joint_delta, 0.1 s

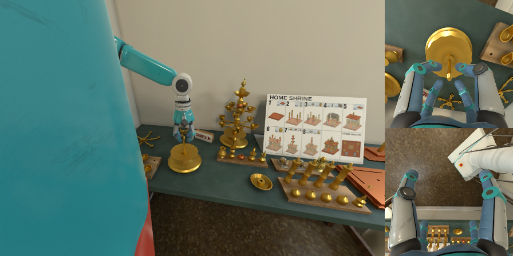R joints 64 47 -70 137 75 -94 6, 276 -151 251, 0 0 -100, -8 100 0, 126, tips 0 -73 123, 72 0 123, 0 72 123, -72 0 123. L joints 15 85 -43 108 76 -64 49, 319 492 133, -1 0 -100, -94 -35 1, 35, tips 0 25 123, 25 0 123, 0 -24 123, -25 0 123. Torso joints 559. Base. Head 60 28. Camera 121 79 421, 44 76 -47, 87 -50 0

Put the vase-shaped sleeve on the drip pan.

R500500500499500500499500 L536510517509534457484501t500500500i501500500m500500500r500500500 B500500500
